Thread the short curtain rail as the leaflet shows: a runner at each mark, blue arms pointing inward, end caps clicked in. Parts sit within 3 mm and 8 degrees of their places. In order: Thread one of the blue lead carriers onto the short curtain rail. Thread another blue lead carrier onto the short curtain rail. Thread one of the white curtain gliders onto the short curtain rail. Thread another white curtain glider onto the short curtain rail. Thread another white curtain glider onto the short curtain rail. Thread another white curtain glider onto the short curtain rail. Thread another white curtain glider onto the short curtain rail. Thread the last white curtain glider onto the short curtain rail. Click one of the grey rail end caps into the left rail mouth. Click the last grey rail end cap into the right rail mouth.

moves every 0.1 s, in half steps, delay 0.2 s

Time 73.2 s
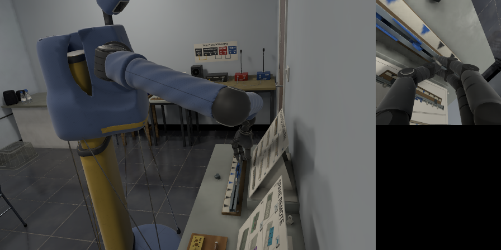C522 R553682569493594532460468586000t500495674i515507677m485503676e523568446

R499498503t500498500i500503500m500503500
Rt500497500i500504500m500504500
Rt500491501i500509500m500511501
Rt500489502i500510500m500511502
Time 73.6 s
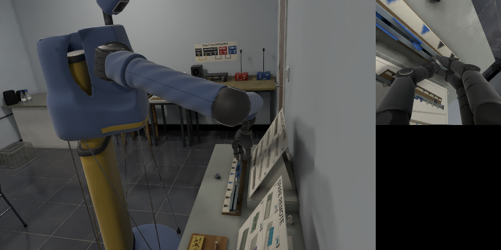C522 R553682569493594532460468586000t500492674i515510678m485506676e523567446

Rt500488502i500507500
Rt500488503i500503500m500505501
R498500501t500487503i500502500m500504500
R497490499t500487503
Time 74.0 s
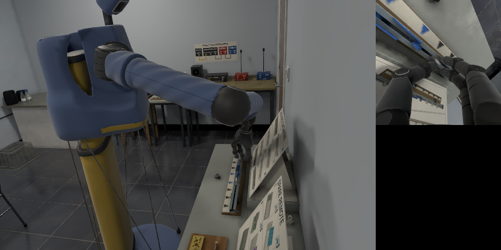C522 R553681569493594532460468586010t500485674i515519678m485516678e523567446

R497478499t500487503
R498466501t500493502
R497458503t500503500m500501500
R497464503t500506499
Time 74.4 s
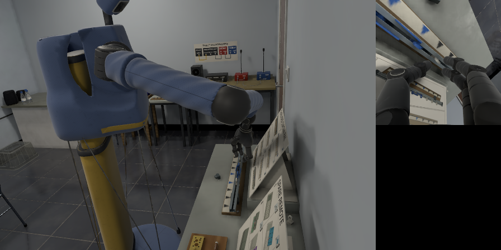C522 R553679569493594532460468586026t500472677i515521678m485520678e523566445

R497476503t500506499
R499486503
hold
hold
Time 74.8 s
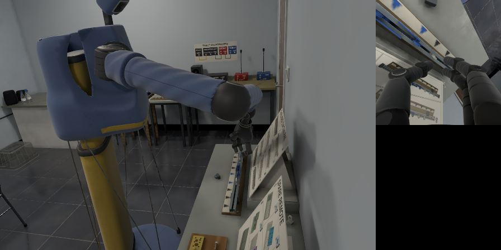C522 R553673569493594532460468586021t500477677i515521678m485520678e523563444

hold
R501490513498496501500
R505482530496490501500
R512480560496478506500e558484572
R516488586493468509500e582482612
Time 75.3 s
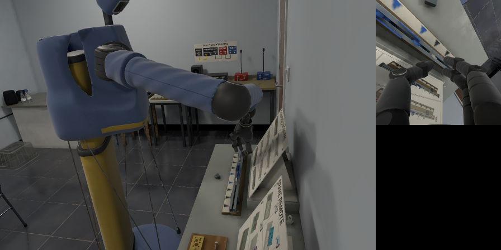C522 R553672570492594532459468585020t500478677i515521678m485520678e524563445

R522492603490464506500
R523498605486466503500
R524500602483470496500
R525502600480476486500
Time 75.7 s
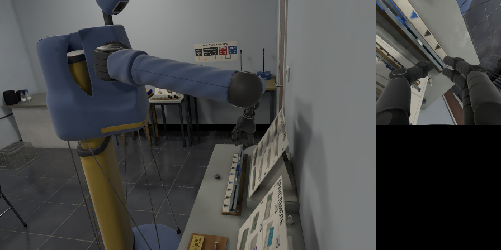C522 R556670585482595525444469577020t500478677i515521678m485520678e538560466

R530502596475482480500
R539504586471488475500e546466664
R563504564466494479500
R590498538464498484500
